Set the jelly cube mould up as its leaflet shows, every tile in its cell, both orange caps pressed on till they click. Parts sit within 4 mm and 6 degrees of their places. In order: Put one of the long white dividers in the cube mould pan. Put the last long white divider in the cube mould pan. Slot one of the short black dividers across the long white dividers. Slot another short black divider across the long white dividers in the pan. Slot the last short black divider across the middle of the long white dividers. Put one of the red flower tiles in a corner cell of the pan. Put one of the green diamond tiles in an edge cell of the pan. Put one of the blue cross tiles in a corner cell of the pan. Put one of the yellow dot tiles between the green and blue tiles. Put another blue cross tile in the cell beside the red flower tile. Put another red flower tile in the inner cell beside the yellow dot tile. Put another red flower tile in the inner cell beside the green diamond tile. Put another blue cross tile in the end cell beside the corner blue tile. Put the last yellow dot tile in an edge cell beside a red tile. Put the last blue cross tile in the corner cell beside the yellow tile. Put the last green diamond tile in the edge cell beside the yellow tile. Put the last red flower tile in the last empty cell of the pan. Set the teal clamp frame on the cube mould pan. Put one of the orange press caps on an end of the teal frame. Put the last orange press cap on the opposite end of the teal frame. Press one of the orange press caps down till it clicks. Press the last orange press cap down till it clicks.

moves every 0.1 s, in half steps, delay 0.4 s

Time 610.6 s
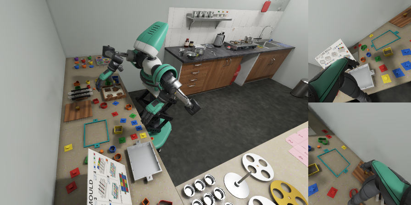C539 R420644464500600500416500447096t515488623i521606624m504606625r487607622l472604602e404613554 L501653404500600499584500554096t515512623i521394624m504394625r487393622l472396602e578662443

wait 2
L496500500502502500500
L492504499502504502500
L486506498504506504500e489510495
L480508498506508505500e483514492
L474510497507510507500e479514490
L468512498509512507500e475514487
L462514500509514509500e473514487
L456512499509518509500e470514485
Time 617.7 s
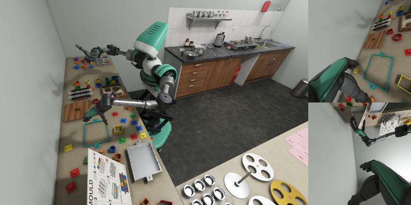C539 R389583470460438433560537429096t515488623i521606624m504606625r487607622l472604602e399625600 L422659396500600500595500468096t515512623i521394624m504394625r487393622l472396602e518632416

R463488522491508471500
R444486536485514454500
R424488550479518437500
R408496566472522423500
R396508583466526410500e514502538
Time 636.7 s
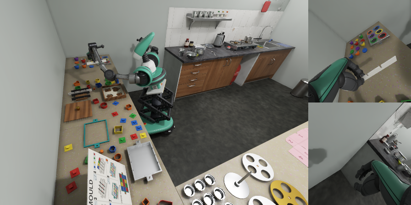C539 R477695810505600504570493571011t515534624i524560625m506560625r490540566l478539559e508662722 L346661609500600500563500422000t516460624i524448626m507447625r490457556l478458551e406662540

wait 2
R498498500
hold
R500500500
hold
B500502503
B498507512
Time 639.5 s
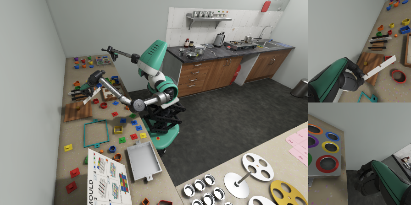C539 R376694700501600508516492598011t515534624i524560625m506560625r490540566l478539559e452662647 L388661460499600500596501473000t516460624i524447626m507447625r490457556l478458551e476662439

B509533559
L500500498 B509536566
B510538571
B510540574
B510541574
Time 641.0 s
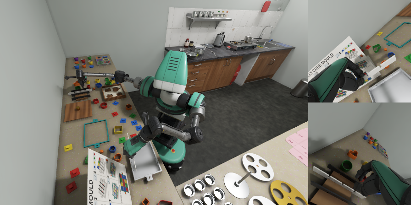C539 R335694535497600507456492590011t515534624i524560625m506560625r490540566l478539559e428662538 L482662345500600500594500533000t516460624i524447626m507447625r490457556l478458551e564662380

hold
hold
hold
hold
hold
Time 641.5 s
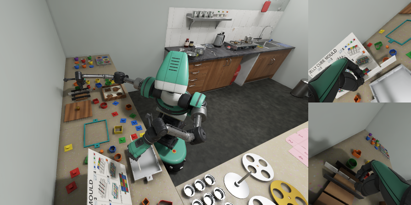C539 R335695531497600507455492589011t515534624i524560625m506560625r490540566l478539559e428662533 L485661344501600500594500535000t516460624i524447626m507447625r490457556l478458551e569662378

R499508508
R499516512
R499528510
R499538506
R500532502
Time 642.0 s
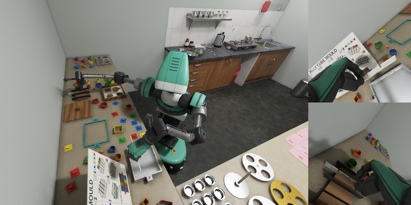C539 R335695531497600507455492589011t515534624i524560625m506560625r490540566l478539559e428662533 L485661343501600500594500535000t516460624i524447626m507447625r490457556l478458551e569662378

R500520500
R502510500
hold
hold
R500498500t500502500i500497500m500498500
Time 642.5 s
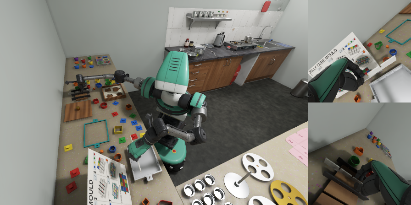C539 R334703533497600507455492589011t515534624i524560625m506560625r490540566l478539559e429660534 L485661343500600500594500535000t516460624i524447626m507447625r490457556l478458551e569662378

Rt500504500i500495500m500496500
Ri500495500m500496500
Rt499504500i500494500m500495500
Rt499504500i500495500m500495500
Ri500499499m500495500
Rt500502499i499497498m500499499
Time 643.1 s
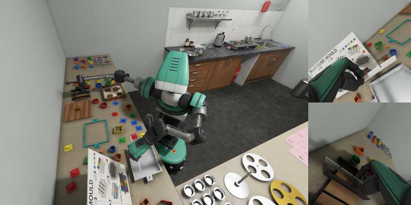C539 R335704533497600507455492589008t516535624i524557626m506558625r490540566l478539559e429660534 L485661343500600500594500535000t516460624i524447626m507447625r490457556l478458551e569662378

Rt501508497i498494498m499497498r500501498l501500499
Rt502514494i498491497m499494496r500500497l501500497
Rt502516494i498490497m499493496
R500496500r500500497
R500482500r500500497l501501497 L506498503
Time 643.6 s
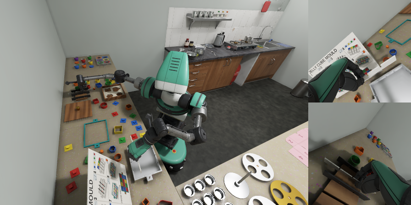C539 R335703533497600507455492589001t515538625i524554625m507554626r490540566l478539559e429660534 L485661343500600500594500535000t516460624i524447626m507447625r490457556l478458551e569662378

R502466498r500500497 L510498503
R507446489498498500500r500500497
R515434475498492500500r500500497l500500498
R528446451500482500500
R538464428500476500500
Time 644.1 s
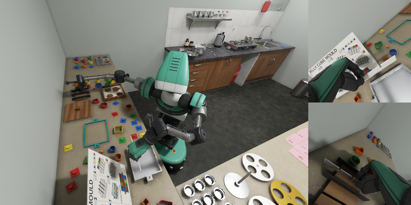C539 R334702533497600507455492589000t515540624i524553626m506553624r490540562l479539556e429660534 L485661343501600500594500535000t516460624i524447626m507447625r490457556l478458551e570662378

R547476417500472498500r500501498l500501498 L502498500
R550480413498470496500
R552480411498468496500
R550478409498468498500r499501499l500501499
R550478409498470498500
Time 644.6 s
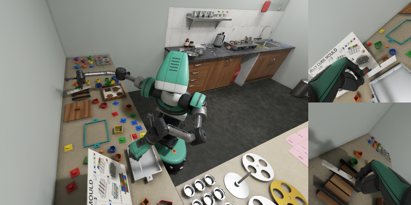C539 R340689522496600506445493583000t515540624i524552626m506553624r491540559l479540553e432653538 L486661344501600500594500535000t516460624i524447626m507447625r490457556l478458551e570662378

R550478409498470496500
R550480409498468496500r500502499
R550480409498468498500
R548478407498468498500
R548478409498468498500
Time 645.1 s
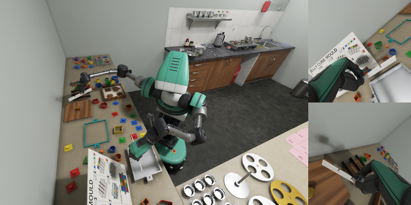C539 R354683498496600505423494564000t515540624i524552626m506553624r490541556l478541551e434650540 L486661344501600500594500535000t516460624i524447626m507447625r490457556l478458551e570662378

R548480411498470496500e468590428
R548478411498470496500e475550431
R550476407498470498500e484506448
R550476409498470500500e487488452
R550478409498468498500e488488446
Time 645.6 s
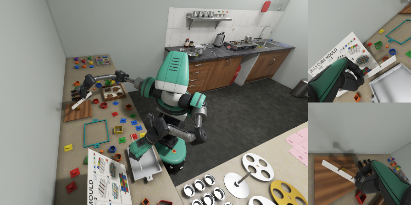C539 R367677472496600503408495538000t515540624i524552626m506553624r490543556l478542551e428662532 L486661344500600500594500535000t516460624i524447626m507447625r490457556l478458551e570662378

R550478409498468498500e490490447 Lt501484495i498508497
R548478411498470498500e492492443
R548476411498470498500e495494437
R550476411498470498500
R550480411498470498500
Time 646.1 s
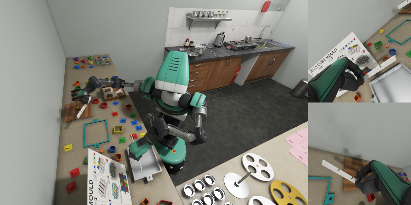C539 R381671447498600502401497510000t515540624i524552626m506553624r490543556l478542551e423667516 L486661344500600500594500535000t516460624i524447626m507447625r490457556l478458551e570662378

R546480412498470498500
R543480420498472498500e506480448
R533484441498480500500e506476466
R520490466498488500500
R510494485498494500500
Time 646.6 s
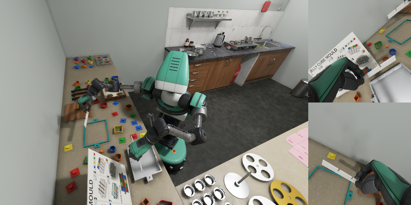C539 R395665423499600501402499481000t515540624i524552626m506553624r490543556l478542551e422665497 L486661344501600500594500535000t515460625i524447626m507447625r490457556l478458551e570662378

Ri497491496m500494497
hold
hold
hold
hold
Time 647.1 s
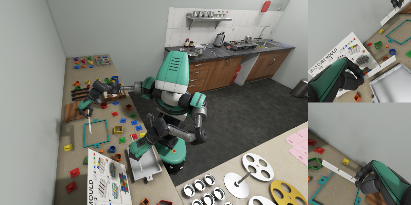C539 R402661409500600500406500465000t515540624i524552626m506553624r490543556l478542551e424661487 L486661344500600500594500535000t515460625i524447626m507447625r490457556l478458551e570662378

hold
L502498500
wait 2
L500498502
hold
B497502500
B490508500
B479516499
B468523499
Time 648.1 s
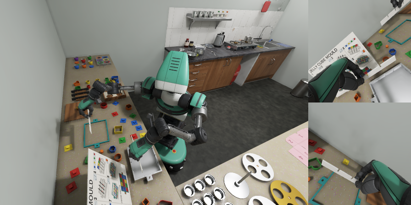C539 R402661409500600500406500465000t515540624i523552625m507553624r490543556l478542551e424662488 L486661344500600500594500535000t515460625i524447626m507447625r490457556l478458551e570662378

B460529499
B455533499
L502498500500500502500 B453535498
B454534499
B457531499
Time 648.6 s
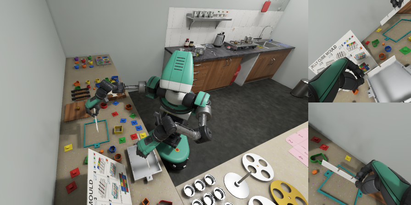C539 R414662414500600500406500466000t515540624i523552625m507553624r490543556l478542551e433662492 L498661349501600500594499535000t515460625i524447626m507447625r490457556l478458551e579662382

B463527499
B472521499
B482513499
B492505500
hold
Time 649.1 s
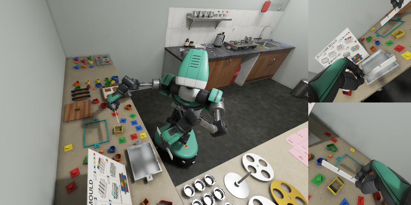C539 R442661428499600500406499466000t515540624i523552625m507553624r490543556l478542551e461662505 L526661362500600500594500534000t515460625i524447626m507447625r490457556l478458551e607662395

hold
hold
hold
Lt502484493m498509496
hold
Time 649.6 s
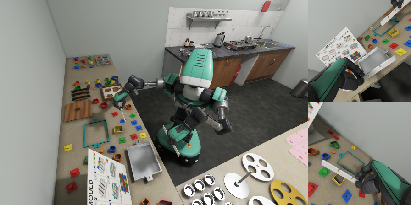C539 R449661431500600500406500466000t515540624i523552625m507553624r490543556l478542551e471662510 L532661365500600500594500534000t515460625i524447626m507447625r490457556l478458551e617662399

hold
hold
Lm500508496
L500500500
L488510499
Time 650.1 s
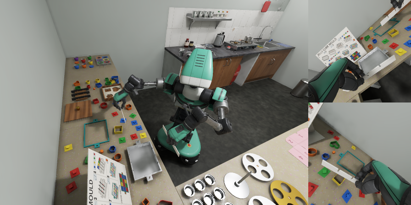C539 R449661431500600500406500466000t515540624i523552625m507553624r490543556l478542551e471662510 L532661365500600500594500534000t515460624i524447626m506447626r490457556l478458551e617662399

L474524497500500502500
L453546493500500504500
L435562489498500504500
L423572488497500506500
L421576485497500506500
L423578486497498506500
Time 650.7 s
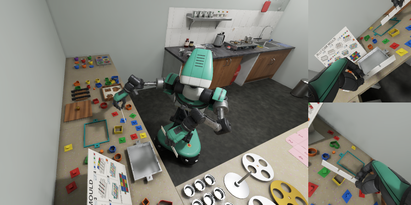C539 R449661431500600500406499466000t515540624i523552625m507553624r490543556l478542551e471662510 L530664365499600500594501534000t515460624i524447626m507447626r490457556l478458551e615663400

L427576488497498506500
L445556490497500506500
L464534494
L484514496
L496502500
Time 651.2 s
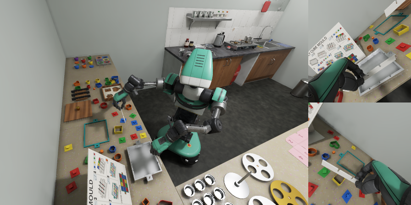C539 R449661431500600500406499466000t515540624i523552625m507553624r490543556l478542551e471662510 L510683361496600499594504534000t515460624i524447626m507447626r490457556l478458551e603668405

L500498500
hold
L500500500
Rt502516494i499492497 L502506500498500502500
L504512502496502502500
